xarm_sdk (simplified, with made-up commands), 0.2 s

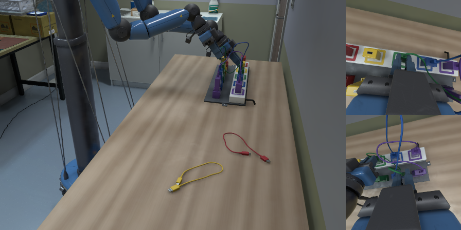R 598 28 1035, 60 0 -80, 0 -100 0, 12. L 686 158 961, 69 -2 -72, -1 -100 1, 16. Base. Camera 725 -1372 1478, -21 85 -48, 97 24 0
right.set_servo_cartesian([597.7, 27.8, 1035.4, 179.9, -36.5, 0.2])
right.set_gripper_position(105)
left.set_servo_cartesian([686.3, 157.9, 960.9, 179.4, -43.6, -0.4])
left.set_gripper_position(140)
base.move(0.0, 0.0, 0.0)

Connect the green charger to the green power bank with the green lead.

right.set_servo_cartesian([598.3, 28.0, 1034.7, 179.8, -36.5, 0.2])
right.set_gripper_position(0)
left.set_servo_cartesian([685.6, 157.7, 954.6, 179.2, -42.9, -0.3])
left.set_gripper_position(0)
base.move(0.0, 0.1, 0.0)
